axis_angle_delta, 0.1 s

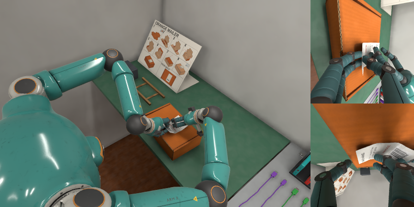R 583 5 96, 3 67 -74, -100 6 1, 52, tips 0 -35 145, 12 35 145, -12 34 147. L 491 6 99, 71 13 -69, 70 -8 71, 0, tips 0 7 145, 12 -7 145, -12 -6 147. Base. Camera 84 -443 840, 43 57 -70, 81 -59 2

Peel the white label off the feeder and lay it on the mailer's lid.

right position: 0.0 0.0 -1.5; rotation: -0.81 -0.56 -0.15 0.9; gripper: 5.2; thumb: 0.0 -0.1 0.1; index: 0.0 -0.2 0.2; middle: 0.0 0.0 0.0
left position: 0.0 0.0 0.2; rotation: -0.78 0.12 -0.61 0.1; thumb: 0.0 -0.8 -0.4; index: 0.0 0.6 -0.2; middle: 0.0 0.8 -0.4
base: 0.0 0.0 0.0
